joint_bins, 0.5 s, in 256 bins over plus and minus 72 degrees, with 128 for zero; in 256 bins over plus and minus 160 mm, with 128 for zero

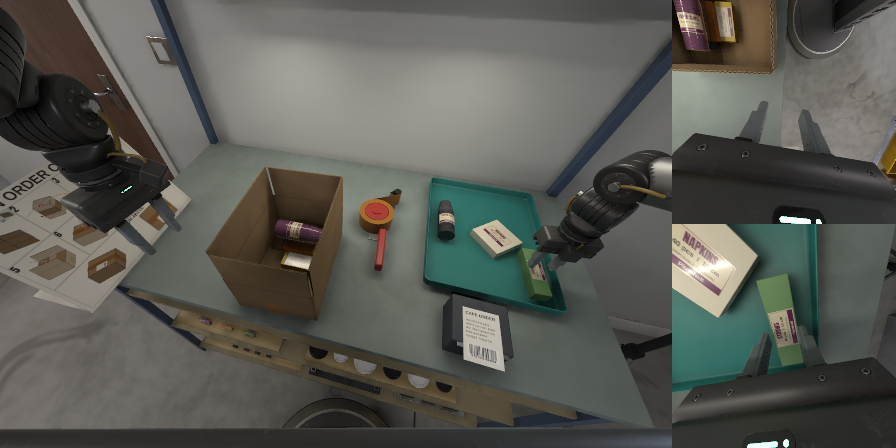R joints 97 61 -121 86 -67 3 -52, 485 -538 915, -1 -3 -100, -21 -98 3, 37. L joints 132 49 -117 130 -73 28 55, 399 296 1147, -5 -9 -99, -91 42 1, 44. Torso joints 799. Base. Head 0 49. Camera 128 -2 1492, 65 0 -76, 0 -100 0

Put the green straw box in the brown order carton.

139 122 129 136 108 122 140 154 128 128 128 128 128 128 128 102 128 128 128 128 128 128
